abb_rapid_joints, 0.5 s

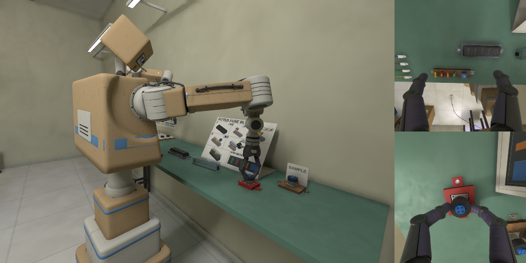R joints 105 45 -115 87 -75 10 146, 429 -379 844, 0 0 -100, 97 -25 0, 34, tips 0 -25 146, 0 25 146. L joints 134 21 -130 79 -76 42 -130, 454 280 1027, 0 0 -100, 0 -100 0, 126, tips 0 75 146, 0 -74 147. Torso joints 447. Base. Camera -264 -746 1168, 69 71 -17, 72 -69 2
T_ROB_R: MoveAbsJ [104.6,45.1,-114.5,87.0,-74.8,9.6,145.8], vmax, fine, tool0;
T_ROB_R: g_MoveTo 33.8;
T_ROB_R: Set_thumb [0.0,-25.1,145.5];
T_ROB_R: Set_index [0.0,25.3,146.0];
T_ROB_L: MoveAbsJ [134.0,20.5,-130.5,79.4,-75.6,42.0,-129.9], vmax, fine, tool0;
T_ROB_L: g_MoveTo 126.1;
T_ROB_L: Set_thumb [0.0,74.6,146.0];
T_ROB_L: Set_index [0.0,-74.0,146.6];
Set_torso [447.2];
Set_base [0.0,0.0,0.0];

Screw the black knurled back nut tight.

T_ROB_R: MoveAbsJ [102.9,45.2,-112.3,86.0,-75.8,8.6,162.9], vmax, fine, tool0;
T_ROB_R: g_MoveTo 35.6;
T_ROB_R: Set_thumb [0.0,-27.4,145.6];
T_ROB_R: Set_index [0.0,27.3,146.0];
T_ROB_L: MoveAbsJ [133.7,20.7,-130.4,79.6,-75.3,41.7,-129.6], vmax, fine, tool0;
Set_torso [449.7];
Set_base [0.0,0.2,0.0];
